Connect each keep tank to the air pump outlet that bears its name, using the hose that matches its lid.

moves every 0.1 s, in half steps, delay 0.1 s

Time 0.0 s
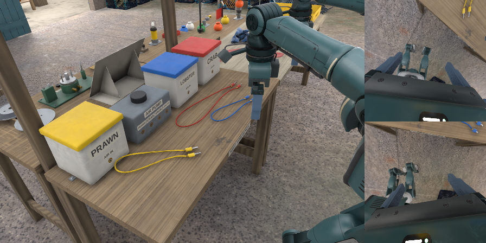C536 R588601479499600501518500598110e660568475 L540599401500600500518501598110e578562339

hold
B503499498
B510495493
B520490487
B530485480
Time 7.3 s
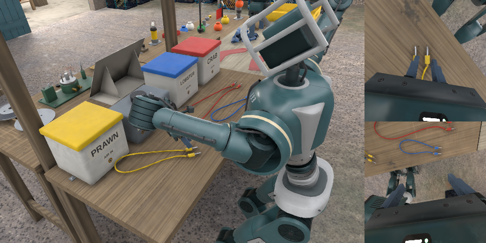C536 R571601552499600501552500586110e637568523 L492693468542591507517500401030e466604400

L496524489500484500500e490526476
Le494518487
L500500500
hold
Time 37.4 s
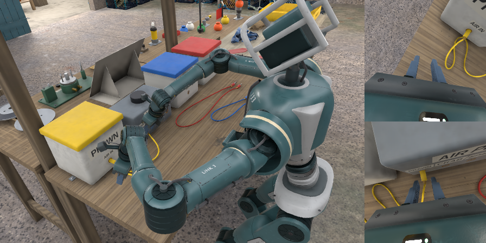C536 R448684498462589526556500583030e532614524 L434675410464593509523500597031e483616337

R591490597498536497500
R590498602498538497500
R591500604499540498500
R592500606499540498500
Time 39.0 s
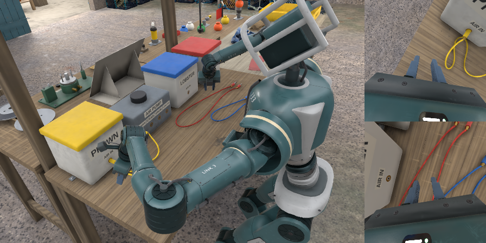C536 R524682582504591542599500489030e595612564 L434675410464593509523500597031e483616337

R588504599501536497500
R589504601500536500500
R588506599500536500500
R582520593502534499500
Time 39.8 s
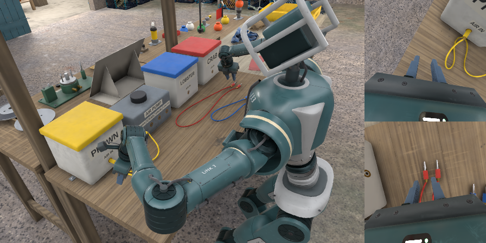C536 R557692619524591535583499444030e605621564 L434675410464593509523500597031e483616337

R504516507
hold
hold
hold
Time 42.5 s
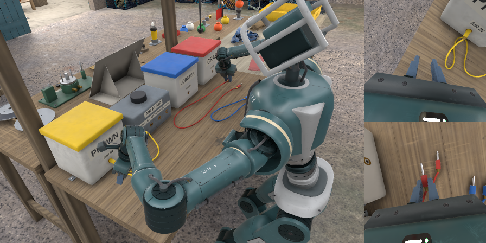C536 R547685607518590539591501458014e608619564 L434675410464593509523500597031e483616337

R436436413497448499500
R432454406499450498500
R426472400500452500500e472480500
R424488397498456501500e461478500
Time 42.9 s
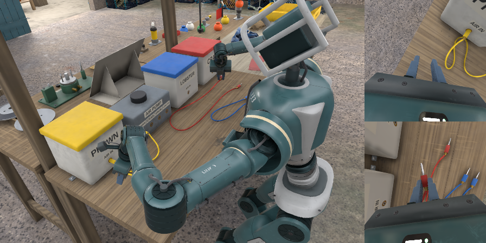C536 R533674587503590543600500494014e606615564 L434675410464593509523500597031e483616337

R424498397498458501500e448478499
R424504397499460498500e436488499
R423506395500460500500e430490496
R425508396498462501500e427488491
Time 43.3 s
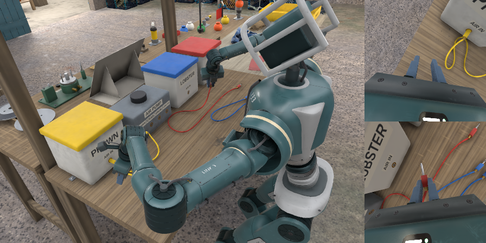C536 R517674565490590542597499523014e593612563 L434675410464593509523500597031e483616337

R425506395498462501500e421486485
R424506394498460501500
R425508396498462501500
R425510395500464500500
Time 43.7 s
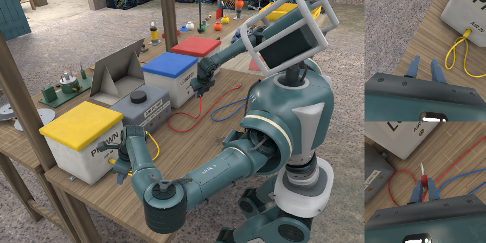C536 R501676543479590537587500550014e575610560 L434675410464593509523500597031e483616337

R423512395500466500500
R423514395498470501500
R426518397498474501500e412504448
R426520397498474501500
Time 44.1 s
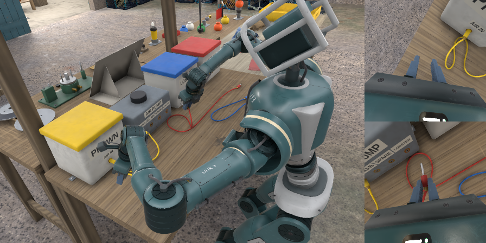C536 R485679521471591532574500568014e556611550 L434675410464593509523500597031e483616337

R426522397500476500500
R425526403500476500500
R421538431500476500500
R420548460498478501500
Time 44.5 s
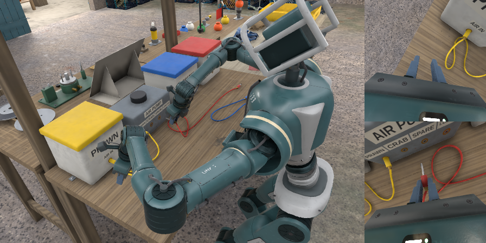C536 R469685501467591526561499580014e539615536 L434675410464593509523500597031e483616337

R437546492498482501500
R460534510500488500500
R480518514500494500500
R492506507
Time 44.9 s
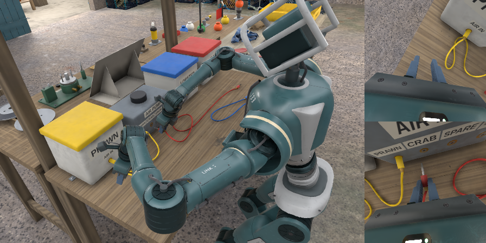C536 R459692501465591523553499585014e535621531 L434675410464593509523500597031e483616337

hold
hold
hold
R501500509501500502500
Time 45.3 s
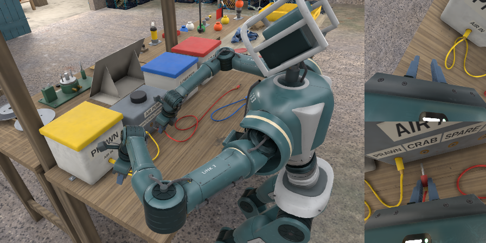C536 R459692501465591523553499585014e535621532 L434675410464593509523500597031e483616337

R499500517
R497500523499500503500
R496500521499500503500
R493500516
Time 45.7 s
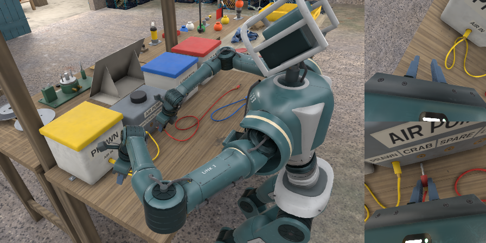C536 R458692505463590523553500585014e537621534 L434675410464593509523500597031e483616337

R488500512501500502500
R485500509
R485500509
R486500508
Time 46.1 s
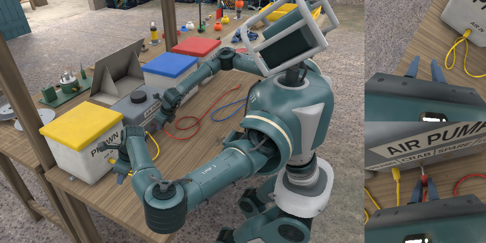C536 R456692507463590523552500585014e537622533 L434675410464593509523500597031e483616337

R486500508
R487500510
R496502505
hold
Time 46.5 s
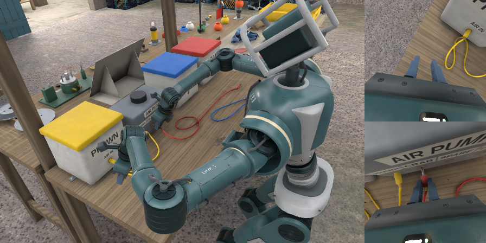C536 R453692508462590523552500585014e536622532 L434675410464593509523500597031e483616337

hold
R490500511
R480500517
R474500523
R472500524
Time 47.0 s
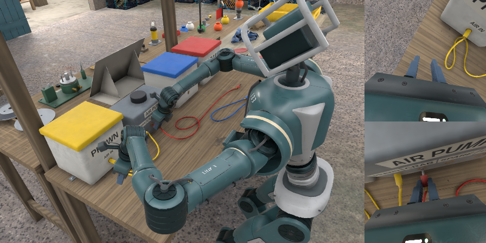C536 R452692509463590522552500585014e535623531 L434675410464593509523500597031e483616337

R470500527
R466500532
R464500533
R467500531
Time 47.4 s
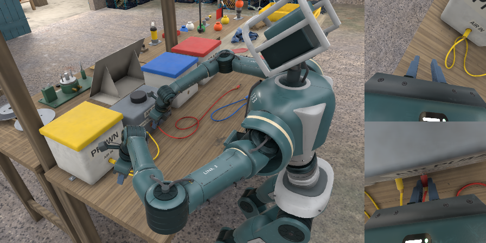C536 R449692511464591521552500586014e534624530 L434675410463593509523500597031e483616337

hold
hold
hold
R484498519
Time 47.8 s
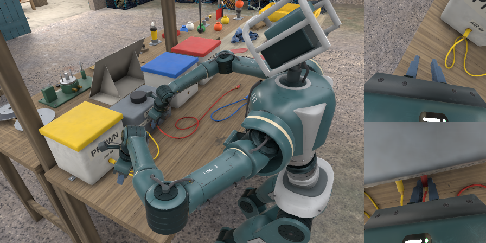C536 R449692511465591521552500586014e534624529 L434674410463593509523500597031e483616337

R495500510
R500498504
R503498501
R504498500
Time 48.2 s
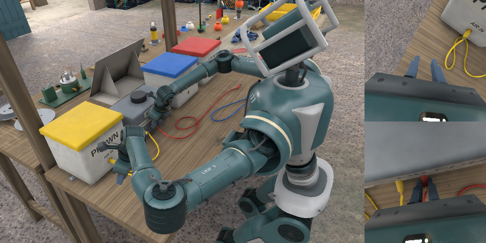C536 R449692511464590522552500585014e535624531 L434675410464593509523500597031e483616337

hold
R504498500501500502500
hold
R502498499500500500500
hold
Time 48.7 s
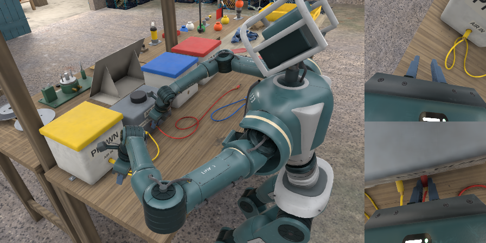C536 R449692511463590522552501585014e535624531 L434675410464593509523500597031e483616337

hold
hold
R500500500
hold
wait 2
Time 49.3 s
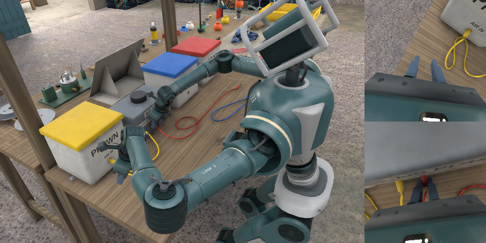C536 R449692511463590522552501585014e535624531 L434675410464593509523500597031e483616337

R500500500500500500516
hold
hold
hold
hold
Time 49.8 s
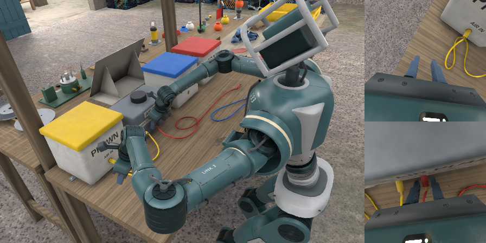C536 R449692511463590522552501585030e535624531 L434675410464593509523500597031e483616337

R511482496
R529456487501502502500
R557446498503512501500
R584456524502526499500
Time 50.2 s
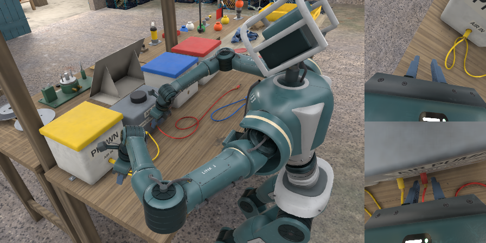C536 R453686509462590523553501585030e538618535 L434675410464593509523500597031e483616337

R603474550499538498500
R613490567499546498500
R614498574499548498500
R615500575499550498500
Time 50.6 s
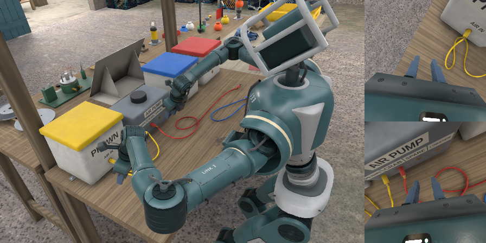C536 R475681520471590532574501567030e551613547 L434675410464593509523500597031e483616337

R614502574501550497500
R615502575501550497500
R615502575502550499500
R617502574500550500500e590498537
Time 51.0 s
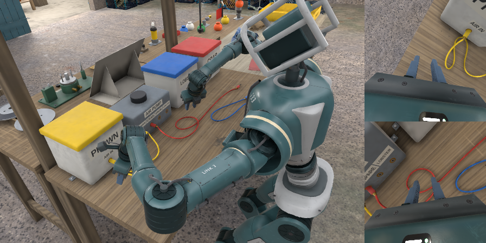C536 R499681536484590540593500537030e569613558 L434675410464593509523500597031e483616337

R616502573499550498500
R614502574501550497500
R613506572501548497500
R614506574502548499500
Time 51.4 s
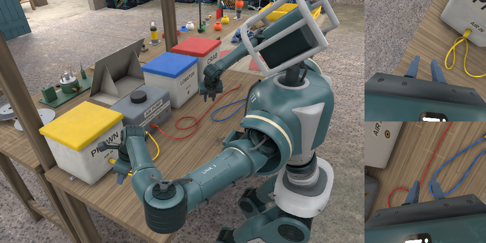C536 R523682551499590543600500502030e590614563 L434675410464593509523500597031e483616337

R614504574500548500500
R613506572499548498500
R612508570501548497500
R611508568502546499500
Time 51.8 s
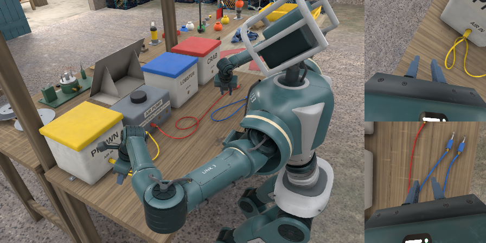C536 R547683566514591540594500467030e613619563 L434675410464593509523500597031e483616337

R604522564502544499500
R589542554500540500500
R566552540499532498500
R542548526502520499500
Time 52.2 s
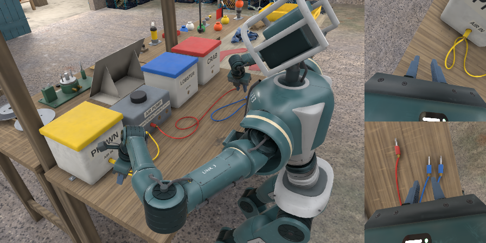C536 R568690579525591534580500440030e628624559 L434675410464593509523500597031e483616337

R520534514502510499500
R508516505
hold
R499500498500500500500
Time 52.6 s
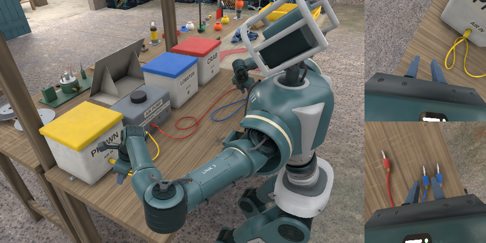C536 R572695581528590532575500434030e628625559 L434675410464593509523500597031e483616337

hold
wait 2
R498508501500506500500
R499518503500512500500
R501526502498512501500
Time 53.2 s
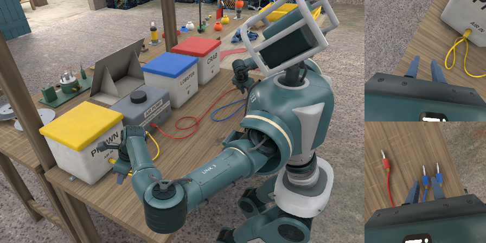C536 R572696581529590531573500432030e627625560 L434675410464593509523500597031e483616337

R501528502498508501500
R500526500501504502500
R500520500
R500510500500500500500
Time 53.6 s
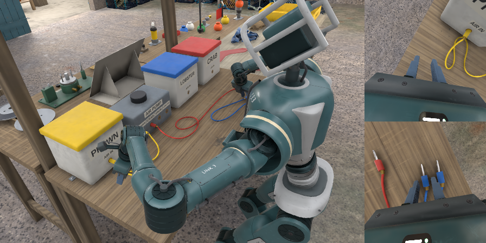C536 R572702581530591530570500428030e625626560 L434675410464593509523500597031e483616337

hold
hold
R500500500500500500470
hold
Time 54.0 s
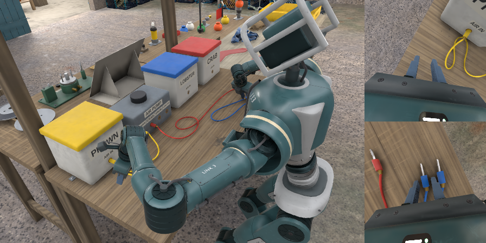C536 R572703581530591530570500428030e625626561 L434675410464593509523500597031e483616337

hold
hold
hold
hold
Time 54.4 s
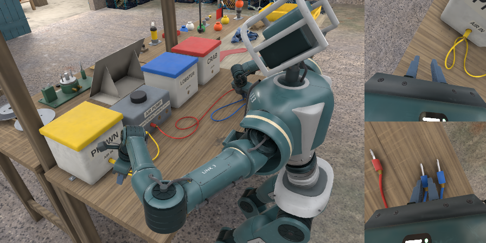C536 R572703581530591530570500428014e625626561 L434675410464593509523500597031e483616337

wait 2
R491474493
R477444486500494500500
R459422475500474500500
R445412468500454500500
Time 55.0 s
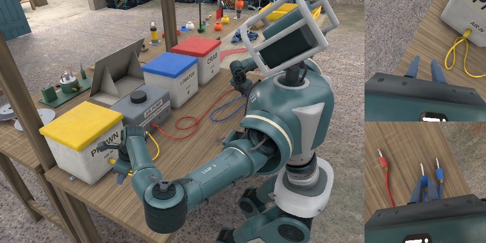C536 R567693579528591532575500434014e625624561 L434675410464593509523500597031e483616337

R433412459500438500500
R423418453500430500500
R412440443499430498500e456470512
R402464438497432499500
